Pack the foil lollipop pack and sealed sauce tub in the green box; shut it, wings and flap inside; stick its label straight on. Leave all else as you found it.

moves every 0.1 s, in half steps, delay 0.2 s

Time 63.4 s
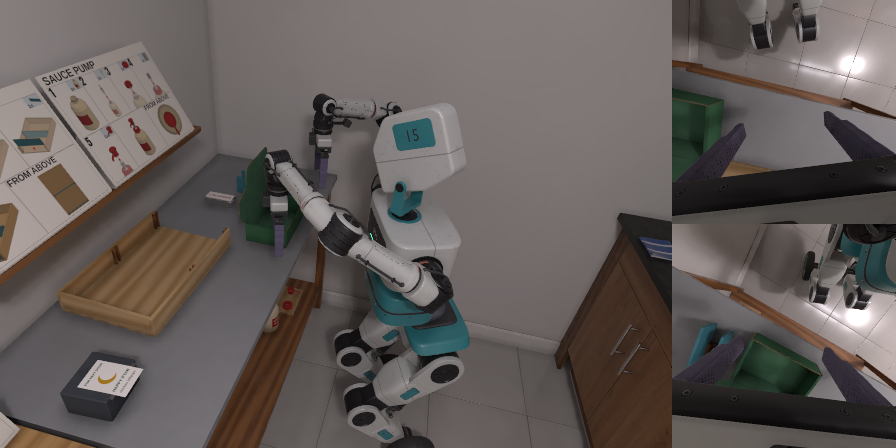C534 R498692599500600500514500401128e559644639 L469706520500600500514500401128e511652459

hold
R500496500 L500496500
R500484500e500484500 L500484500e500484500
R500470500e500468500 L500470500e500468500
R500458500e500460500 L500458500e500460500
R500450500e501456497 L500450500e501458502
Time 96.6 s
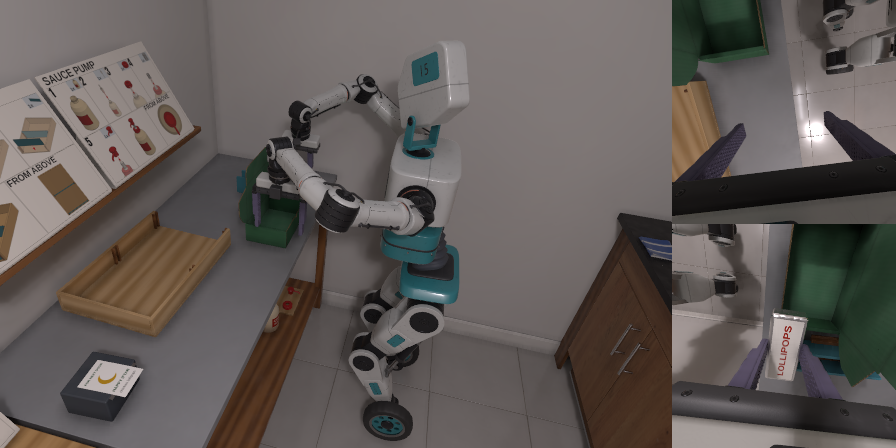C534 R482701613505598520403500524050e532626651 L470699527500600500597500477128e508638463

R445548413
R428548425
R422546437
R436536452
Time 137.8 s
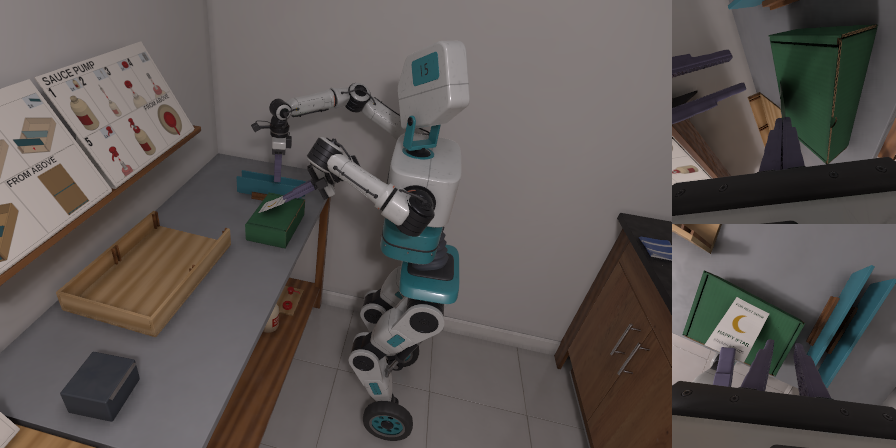C534 R456707611496600501500499600033e524636642 L468714592414550486552585487000e501643542

R470552454499522507500 L510526498
R485556481499510503500 L506520499
R493550494
R497538499
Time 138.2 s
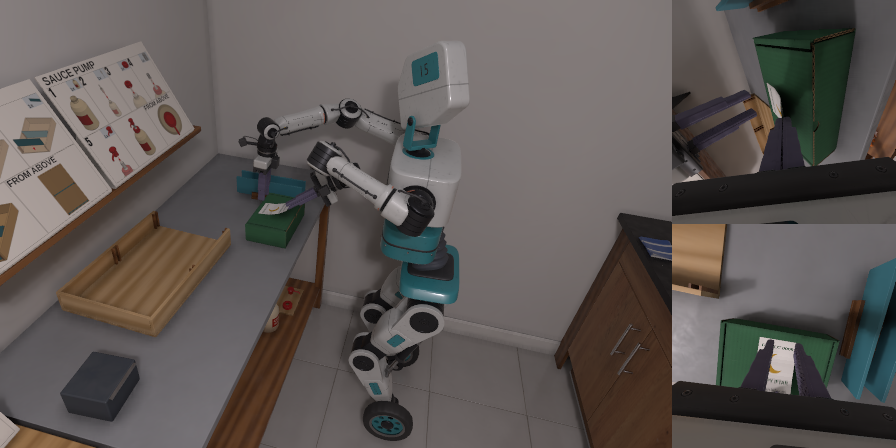C534 R447718598492600502523500597033e519645630 L471720591414550486551585487000e501646544

R500524500501500502500 L500500500
R501512502
R500504500
hold
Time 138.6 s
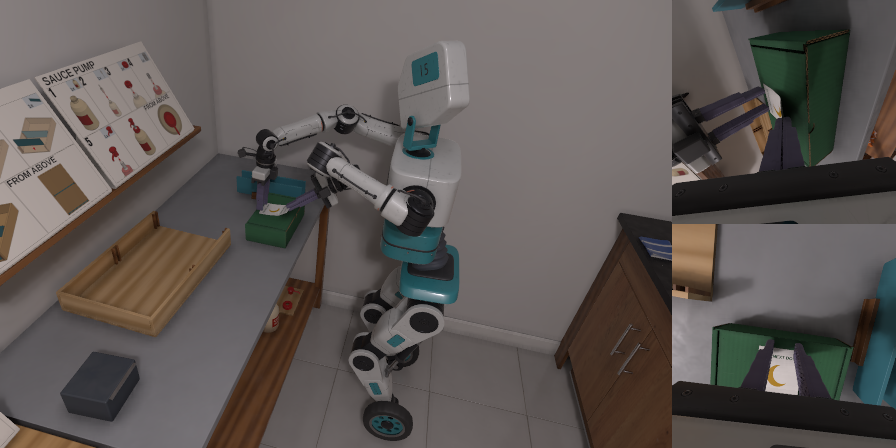C534 R447726597492600502524500597033e518647630 L471721591414550486552585487000e500646545

R500502500
hold
L500500500500500500512
hold
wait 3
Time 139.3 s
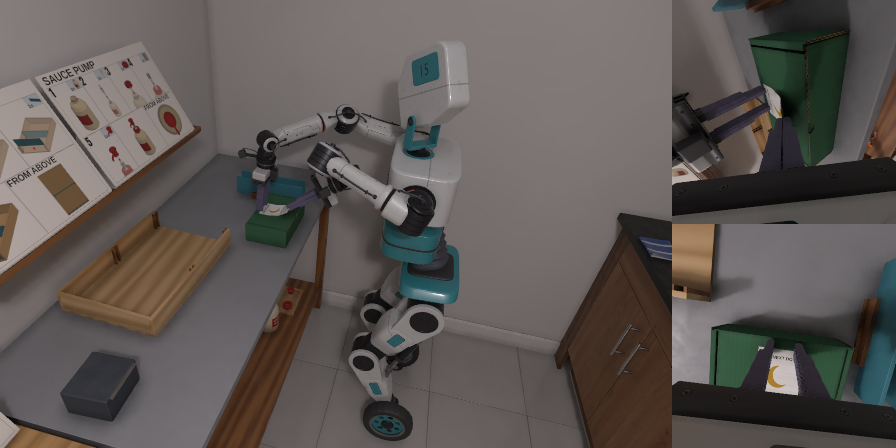C534 R447726597491600502524500597033e518647630 L471721591414550486552585487000e500646545

hold
L502500499
L508496498
L518490496
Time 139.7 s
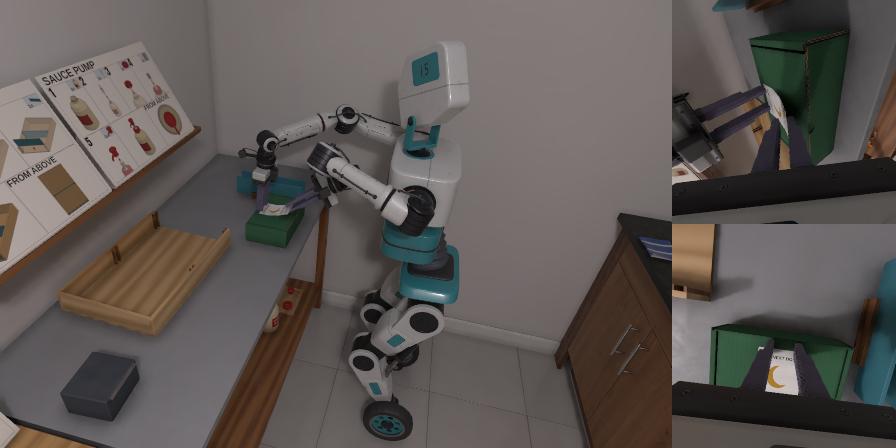C534 R447726597492600502524500597033e518647630 L471721591414550486552585487012e500646545

L536488492503502497500
L550490488505506491500
L557500485507512481500
L559514484512518473500
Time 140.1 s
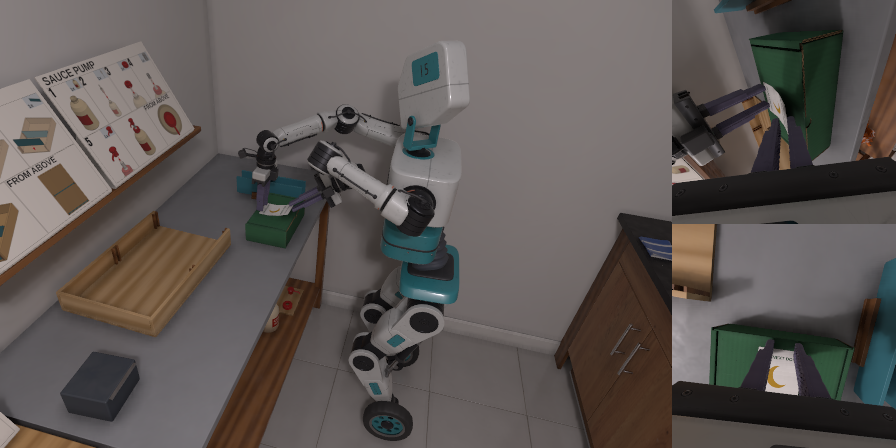C534 R447726597492600502524500597033e518647630 L477719590415552488553584488012e500644543

L539538489513522466500
L515558495512522464500
L498560501510520469500
L488554503507516477500
